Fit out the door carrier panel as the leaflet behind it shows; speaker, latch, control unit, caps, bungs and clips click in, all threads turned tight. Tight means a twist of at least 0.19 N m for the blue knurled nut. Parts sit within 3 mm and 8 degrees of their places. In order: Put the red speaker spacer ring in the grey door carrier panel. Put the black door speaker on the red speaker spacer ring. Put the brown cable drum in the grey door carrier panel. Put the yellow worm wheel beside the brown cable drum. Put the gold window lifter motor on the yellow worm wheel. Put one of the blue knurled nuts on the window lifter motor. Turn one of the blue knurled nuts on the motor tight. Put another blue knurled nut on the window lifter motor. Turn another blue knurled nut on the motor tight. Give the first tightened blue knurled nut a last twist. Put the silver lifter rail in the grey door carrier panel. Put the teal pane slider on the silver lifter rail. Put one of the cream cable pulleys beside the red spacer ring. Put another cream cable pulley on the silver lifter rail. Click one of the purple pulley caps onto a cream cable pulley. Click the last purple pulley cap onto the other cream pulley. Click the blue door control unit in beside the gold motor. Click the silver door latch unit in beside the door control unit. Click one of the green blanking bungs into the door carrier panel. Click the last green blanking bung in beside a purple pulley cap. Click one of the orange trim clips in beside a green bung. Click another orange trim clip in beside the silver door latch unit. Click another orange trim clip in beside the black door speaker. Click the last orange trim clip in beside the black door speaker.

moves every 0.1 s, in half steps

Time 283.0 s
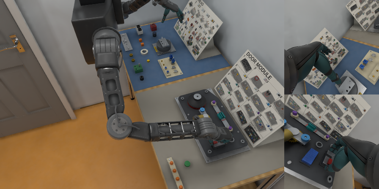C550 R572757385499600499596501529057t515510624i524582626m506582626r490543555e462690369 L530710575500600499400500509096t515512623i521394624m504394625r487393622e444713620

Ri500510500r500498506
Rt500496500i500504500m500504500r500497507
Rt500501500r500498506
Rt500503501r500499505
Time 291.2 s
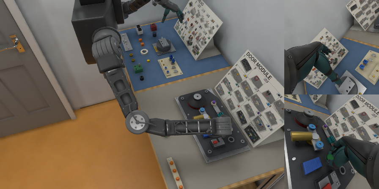C550 R577759402499600501555500584018t516530624i525563626m504562625r490543556e479700380 L530710575500600499400500509096t515512623i521394624m504394625r487393622e443713620

R494534494t503534485m501483492
R494532494
hold
hold
hold
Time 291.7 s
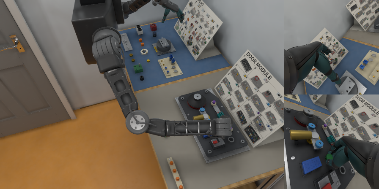C550 R578760402500600501555499584018t519529624i526563626m506560624r490543556e479701381 L530710575500600499400500509096t515512623i521394624m504394625r487393622e443713620

R492520498t499530488i496483494m499487495
R492510500t499526491i496485495m499489496
R494502502t498523492i496486495m500490496
R496496504t499521494i496487496m500491497
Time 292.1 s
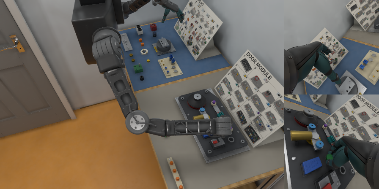C550 R578759402499600500555500583019t518529624i525564626m506561625r490543556e479700380 L530710575500600499400500509096t515512623i521394624m504394625r487393622e444713620

R498494504t499519494i497488496
Rt500519494m500491496
Rt500518494i498489497
hold
Rt500513497i499492498m500494498
Rt500505499i500497499m500498499
R500494502t500499500i500501500m500501500
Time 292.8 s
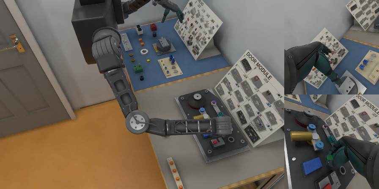C550 R577759403498600500555501583020t517528625i524564626m505561625r490543556e479700380 L530710575500600499400500509096t515512623i521394624m504394625r487393622e444713620

Rt500497500i500503500m500503500
Rt500495500i499505500m500505500
Rt499491499i499510499m500512499r500498504
Rt499494500i499507500m501510500r500499505
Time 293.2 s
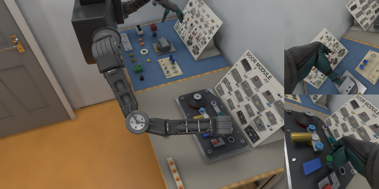C550 R577758403498600500555501584031t517523625i524569626m505567625r490542557e479700380 L530710575500600499400500509096t515512623i521394624m504394625r487393622e444713620

Rt498497500m501506500r500499505
R498496500i500501500m501502500r500499506
R496480500r500499505
R492460498
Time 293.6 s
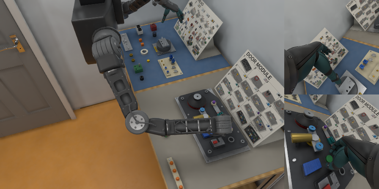C550 R577757403498600500555501584040t515519625i523574626m506574625r490540564e479699380 L530710575500600499400500509096t515512623i521394624m504394625r487393622e444713620

R476444497
R454440501r500500501
R428452500
R412470501
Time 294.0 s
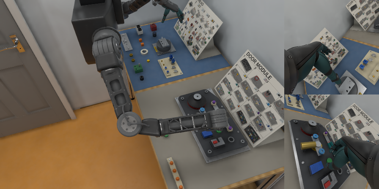C550 R569746403499600500555501583040t515519625i523574626m506574625r490540566e470693372 L530710575500600499400500509096t515512623i521394624m504394625r487393622e444713620

R408486503e414466463
R410498505e411506489
R406508505e402536510
R398516504
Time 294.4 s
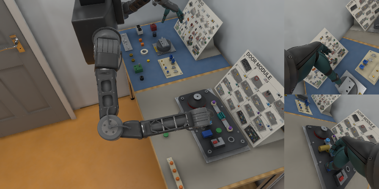C550 R550745404499600500555501583040t515519625i523574626m506574625r490540566e452692369 L530710575500600499400500509096t515512623i521394624m504394625r487393622e444713620

R394518500500500500500
R392522498
R394528500500500500500
R396536504
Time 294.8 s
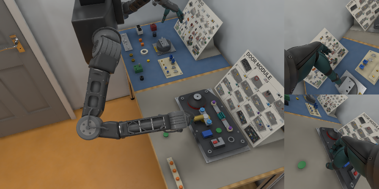C550 R528749404500600500555500583040t515519625i523574626m506574625r490540566e429696374 L530710575500600499400500509096t515512623i521394624m504394625r487393622e444713620

R406546503
R418558503
R440564502
R464558502
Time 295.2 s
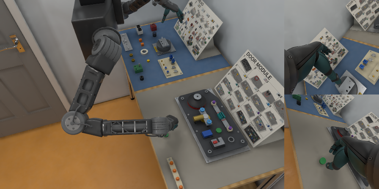C550 R511760404500600500555500583040t515519625i524574626m506574625r490540566e413698382 L530710575500600499400500509096t515512623i521394624m504394625r487393622e444713620

R484542501
R496522500
hold
hold
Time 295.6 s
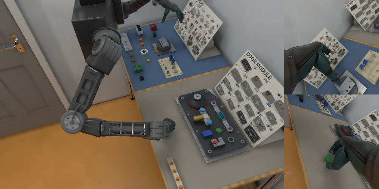C550 R509765404499600500555500583040t515519625i524574626m506574625r490540566e412699384 L530710575500600499400500509096t515512623i521394624m504394625r487393622e444713620

hold
R500512500t500506500i500494500m500495500
R500524500
R500520500i500494500
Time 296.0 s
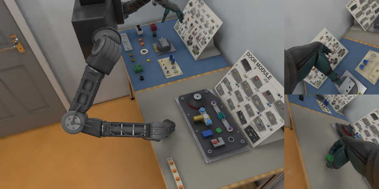C550 R509768404499600500555500583030t515524625i524569626m506570625r490540566e412699384 L530710575500600499400500509096t515512623i521394624m504394625r487393622e444713620

R500508500t500505500i500494500m500495500
Rt500505500i500494500
R500500500i500494500m500496500
Rt500500499i500499499m500495500
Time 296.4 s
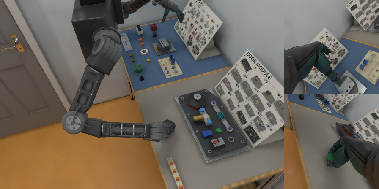C550 R509768404499600500555500583023t515527625i524564626m506566625r490540566e413700384 L530710575500600499400500509096t515512623i521394624m504394625r487393622e444713620

Ri500499499
R502496500t500504499i500496499m500499500
R508476500t501512498i499493499m500499499r500500498
R520452497500502500500t501513498r500500497
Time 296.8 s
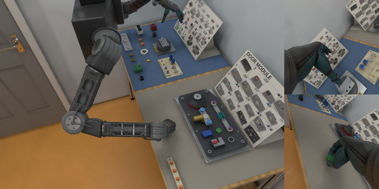C550 R510765404499600500555500583022t515528624i524563626m506565625r490540565e413699384 L530710575500600499400500509096t515512623i521394624m504394625r487393622e444713620

R546438491500504500500t501513497i499493498m500496498e531488474
R571440486500504500500i499492498m500495498r500500497e558492465
R595450482500506500500r500500497e582498459
R605464482500506500500t502512497e594500462
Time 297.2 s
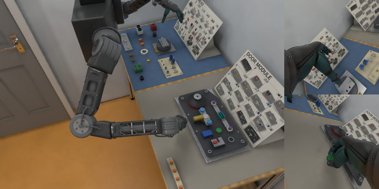C550 R525755402499600500559500581021t514528624i524563626m507565625r490540561e423698377 L530710575500600499400500509096t515512623i521394624m504394625r487393622e444713620

R611476481500506498500m499494498r500500497e602496466
R611484479500508498500t502513496i498491497
R611488479500508500500t503515496i498490497r500501497
R611490481500508500500t503516495m500493497
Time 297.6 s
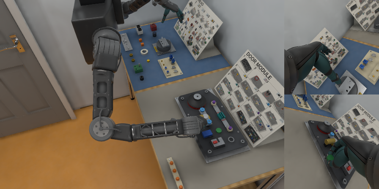C550 R548751397499600500562501578020t515528624i524563626m506565625r490541558e445697371 L530710575500600499400500509096t515512623i521394624m504394625r487393622e444713620

R613490481500506498500r500501498
R613492481500506498500r500501498
R613494479498508498500m500494498
R613498479498508498500
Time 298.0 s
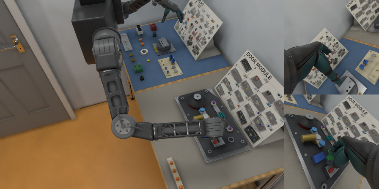C550 R571750393499600500566501575020t515529624i524563626m506564625r490542556e466697374 L530710575500600499400500509096t515512623i521394624m504394625r487393622e444713620

R607506482500508498500
R599516486500506498500
R572526492
R544532495498502498500
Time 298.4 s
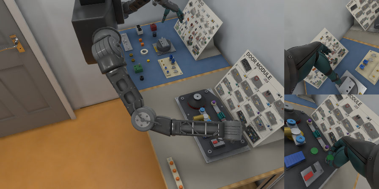C550 R589754391499600500568500573020t515529624i524563626m506564625r490542556e486699383 L530710575500600499400500509096t515512623i521394624m504394625r487393622e444713620

R516524497
R504512500
hold
hold
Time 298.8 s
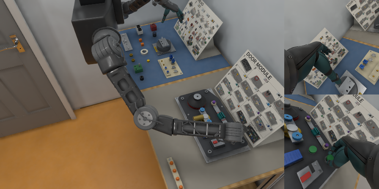C550 R590756390500600499569501573020t515529624i524563626m506564625r490542556e488700386 L530710575500600499400500509096t515512623i521394624m504394625r487393622e444713620

R500502500504500500500t502516496i498489497r500501500
R500506498508500502500
R500508500
R502508500
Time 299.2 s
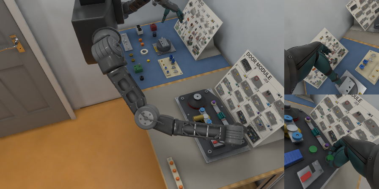C550 R590757390499600503569498573020t515528624i524563626m506564625r490543556e489700386 L530710575500600499400500509096t515512623i521394624m504394625r487393622e444713620

hold
R500504500
hold
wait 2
R498508498t503525491i497485494m499490496
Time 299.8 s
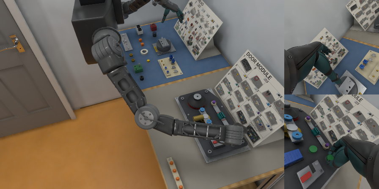C550 R590758391499600503569498573020t515528624i524563626m506564625r490543556e489700387 L530710575500600499400500509096t515512623i521394624m504394625r487393622e444713620

R498516496t504535485i496479491m499485493
R496522496
R496526494t504536485i497478491m500485494
R494530494
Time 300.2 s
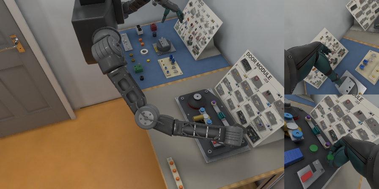C550 R590759390500600504569498573019t516529624i523563626m506563624r490543556e489701387 L530710575500600499400500509096t515512623i521394624m504394625r487393622e444713620

R494532492t503536484i498479492m500485494
R492530494
hold
hold
R492518498t501531487i495483494m498488495
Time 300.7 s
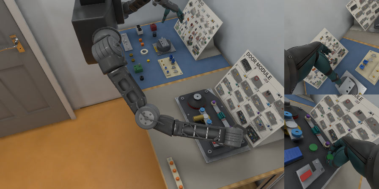C550 R590760390501600504569497573018t518529624i527562626m507563624r490543556e489701387 L530710575500600499400500509096t515512623i521394624m504394625r487393622e443713620

R494508500t500527490i495485495m499490497
R496500502t500524492i495487496m499491497
R500494502t501522493i496487496m500492497
R500494502t501520494i497487496m500492497
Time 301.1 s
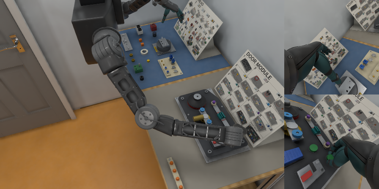C550 R590759390499600503569498573019t516529624i524563626m506564625r490543556e490701387 L530710575500600499400500509096t515512623i521394624m504394625r487393622e444713620

Rt501519494i498488496
hold
Rt501519494m500493497
Rt501514496i499492498m500494498
R500494500t500505499i500497499m500498499
Rt500499500i500501500m500501500
R500494500t500497500i499503500m500503500
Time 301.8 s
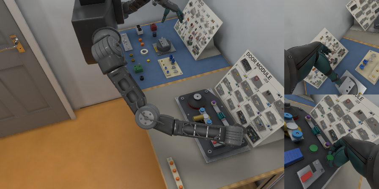C550 R590759390499600503569498573022t516528625i525564626m506565625r490543556e490701387 L530710575500600499400500509096t515512623i521394624m504394625r487393622e444713620

R500492500t500495500i499505500m500505500
R500478500t500491499i499511499m500510500r500498504
R500462500t499494499i500508499m500506500r500497506
R500450500t499497500r500498508
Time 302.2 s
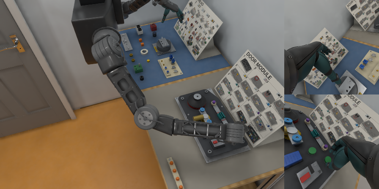C550 R590753391499600503569498573039t516520624i524574625m506573625r490541560e489700386 L530710575500600499400500509096t515512623i521394624m504394625r487393622e444713620

R500454500i500501500
R500472500i500499500r500500504
hold
hold
Rr500500501
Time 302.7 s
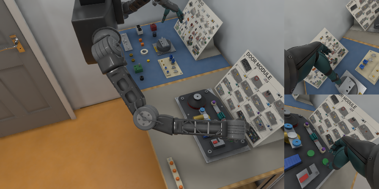C550 R590748390499600503569498573038t515520625i524573625m506573625r490540566e488698384 L530710575500600499400500509096t515512623i521394624m504394625r487393622e444713620

R500500500
Rt500497500i499505501m500496498
Rt500487501i497516502m499483487
Rt500476500i496522501m499471467
Rt500473499i495526498m500476458
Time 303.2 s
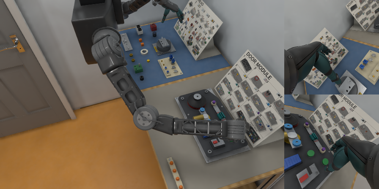C550 R590748390499600503569498573052t515504626i521592627m505549603r490540566e489698384 L530710575500600499400500509096t515512623i521394624m504394625r487393622e444713620

Rt500479497i494518496m501488464
hold
Rm501500492
Ri499503499
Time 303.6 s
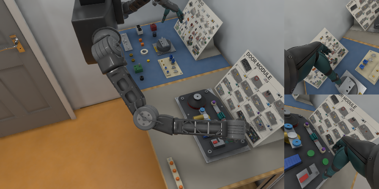C550 R590748390499600503569498573070t515488623i516602625m506544575r490540566e489698384 L530710575500600499400500509096t515512623i521394624m504394625r487393622e444713620

Rm500500499
hold
hold
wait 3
R483502485500504500500t500513502i500494502
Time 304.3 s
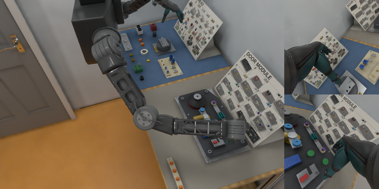C550 R590748390499600503569498573072t515488623i515606624m506544574r490540566e488698384 L530710575500600499400500509096t515512623i521394624m504394625r487393622e444713620

R464506470500508500500t500518502i500489502
R443510453500514500500i500488501
R433510448500516500500t500511500i500489500
R427512442498516500500t500511500i500490500
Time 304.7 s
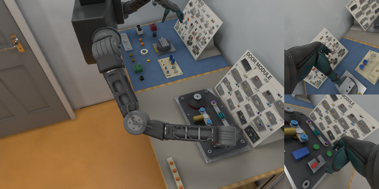C550 R580750382499600503575499567048t515505625i515592625m506544574r490540566e477698378 L530710575500600499400500509096t515512623i521394624m504394625r487393622e444713620

R426512438498516500500t500513500i500488500
R424512438500516500500t500512500i500488500
R424512438500516500500t500510500i500490500
R424512438500516502500t500508500i500488500
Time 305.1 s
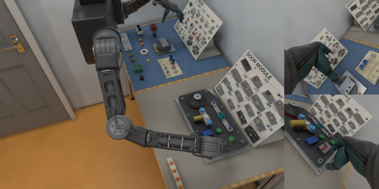C550 R565752370500600502582499558027t515519625i515578626m506544574r490540566e460695371 L530710575500600499400500509096t515512623i521394624m504394625r487393622e444713620

R424512438500518502500t500508500i500488500
R426512438498518500500t500502499i500495499
R424514438498516500500t500503500i499495500
R424514438498516500500t500504499i500495499
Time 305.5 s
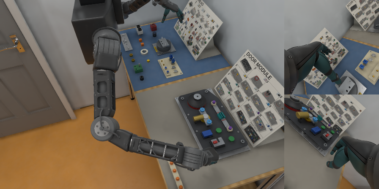C550 R549755357500600502588499547016t515525624i515569625m506544574r490540566e446695370 L530710575500600499400500509096t515512623i521394624m504394625r487393622e444713620

R424514438500516502500t501510498i501489498m500500497r500500497
R424516440500516502500t500502499i500497499m500500499r500500499e446502509
R426516440500516500500t500498501i500502501m500500501r500500501e450500509
R430518442498516500500m500500502r500500502
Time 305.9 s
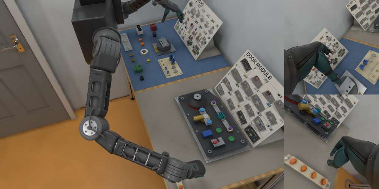C550 R534758345500600502593499537009t515530623i516563625m506544573r490540565e435696372 L530710575500600499400500509096t515512623i521394624m504394625r487393622e444713620

R435520448498516502500
R450520461498512502500
R466518472500508500500
R483512485
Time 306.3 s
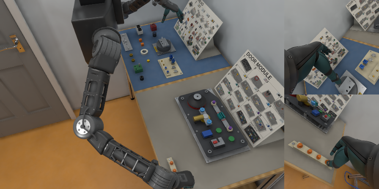C550 R524761336500600501596500528013t515527625i516566626m506544574r490540566e429697375 L530710575500600499400500509096t515512623i521394624m504394625r487393622e444713620

hold
hold
R502508500
R500518502498500500500t500507500i500494500
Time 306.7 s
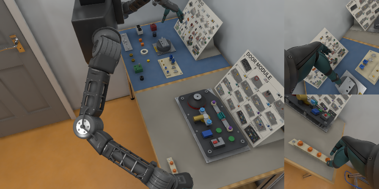C550 R523763336500600501596500528013t515527625i516566626m506544574r490540566e429698375 L530710575500600499400500509096t515512623i521394624m504394625r487393622e444713620

R500522502
R500520502t500507500i500494500
R500512498t500506500i501494500
Rt500506500i501494500
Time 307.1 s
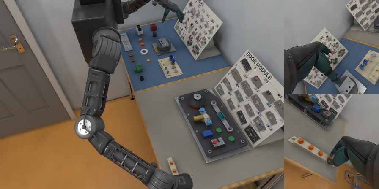C550 R523766336500600500596500528003t515534625i516559626m506544574r490540566e430699376 L530710575500600499400500509096t515512623i521394624m504394625r487393622e444713620

Rt500502499i500496499
Rt500506498i500494498m500500499r500500499
Rt501511496i502489496m500500497r500500497
Rt501515495i502487495
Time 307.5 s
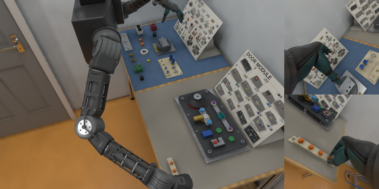C550 R523766336500600500596500528001t515535625i516558626m506544573r490540565e430699376 L530710575500600499400500509096t515512623i521394624m504394625r487393622e444713620

R500496500m500500497r500500497
R500478502t501515495i502486495m500500497r500500497
R502456502m500500497
R510436505m500500497r500500497
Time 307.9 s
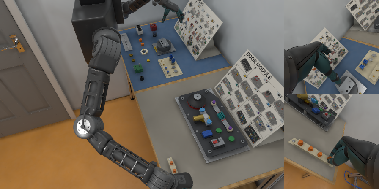C550 R523762336500600500596500528000t515536624i516558626m506544570r490540561e428698375 L530710575500600499400500509096t515512623i521394624m504394625r487393622e444713620

R521430513
R537448524m500500497r500501497
R552474533e523484483
R573492546
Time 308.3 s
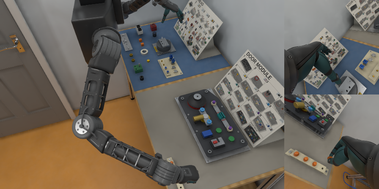C550 R530752340500600500596500528000t515536624i516558626m506544566r490541558e430695373 L530710575500600499400500509096t515512623i521394624m504394625r487393622e444713620

R587498555m500500497r500501498
R596500561500500498500
R596502563
R596502563t502514496m500501498r500501499
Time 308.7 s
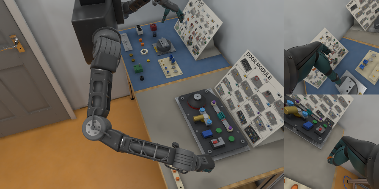C550 R548752352500600500596500528000t515536624i516558626m507544564r490542556e441693369 L530710575500600499400500509096t515512623i521394624m504394625r487393622e444713620

R596502561
R598500560
R596500563500500496500
R596500563
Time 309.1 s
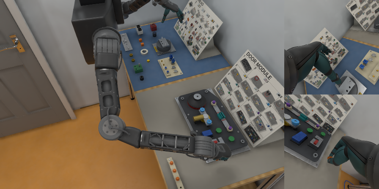C550 R568752364500600500596500528000t515536625i516558626m507545562r490543556e458692369 L530710575500600499400500509096t515512623i521394624m504394625r487393622e444713620

R596504563
R598502562
R598500564
R596500563500500498500
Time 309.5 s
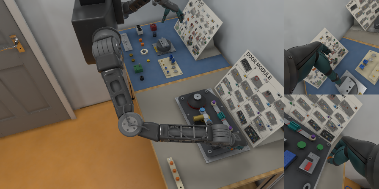C550 R587753377501600500596499528000t515536625i516558626m507545562r490543556e476697377 L530710575500600499400500509096t515512623i521394624m504394625r487393622e444713620

R588500559
R569504544500500498500
R546508529
R521508513
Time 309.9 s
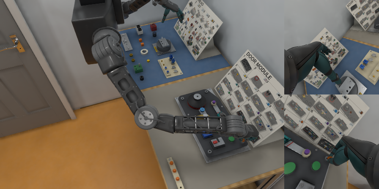C550 R602753387502600500596498528000t515536625i516558626m507545562r490543556e490700386 L530710575500600499400500509096t515512623i521394624m504394625r487393622e444713620

R506504506
hold
R500500500
hold
R500502498
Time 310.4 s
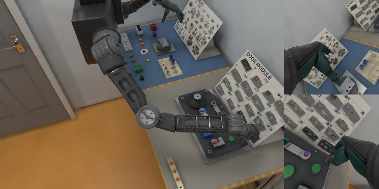C550 R603754387502600500596498528000t515536625i516558626m507545562r490543556e491700387 L530710575500600499400500509096t515512623i521394624m504394625r487393622e444713620

R500506500498500500500
R500510500
R500510502
R500514500
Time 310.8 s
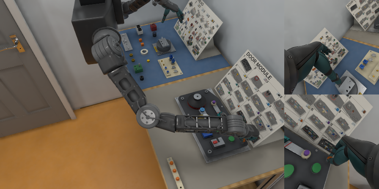C550 R603755387502600499596498528000t515536625i516558626m507545562r490543556e491700388 L530710575500600499400500509096t515512623i521394624m504394625r487393622e444713620

R500516500
R500512500
hold
Rt503514495
